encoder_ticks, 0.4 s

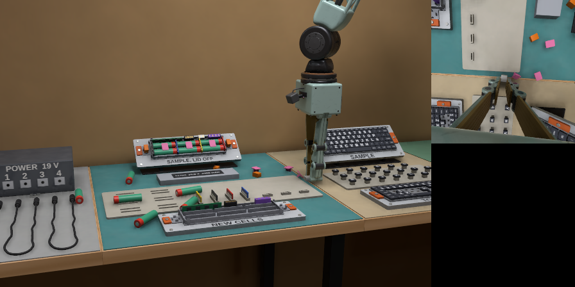R joints 45 31 124 0 25 -41, 460 -434 27, 0 0 -100, -7 -100 0, 17. Torso joints 15. Base. Camera 1064 738 421, -26 -93 -24, -96 27 0
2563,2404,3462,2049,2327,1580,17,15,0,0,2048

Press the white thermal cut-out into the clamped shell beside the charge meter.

2529,2397,3434,2049,2362,1614,9,15,0,0,2048
